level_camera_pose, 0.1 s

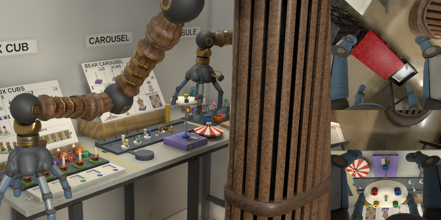R 143 479 1945, -9 99 8, -100 -9 1, 181, tips 0 -95 180, 83 0 180, 4 106 180, -105 -4 180. L -372 587 1178, 0 100 0, 76 0 65, 195, tips 0 110 179, 110 0 179, 0 -110 179, -110 0 179. Base. Camera 1487, 0 25 97, 100 0 0
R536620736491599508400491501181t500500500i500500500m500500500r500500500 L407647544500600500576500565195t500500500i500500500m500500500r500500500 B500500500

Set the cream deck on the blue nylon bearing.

R536628736491599508400491501166m496494502r505504502
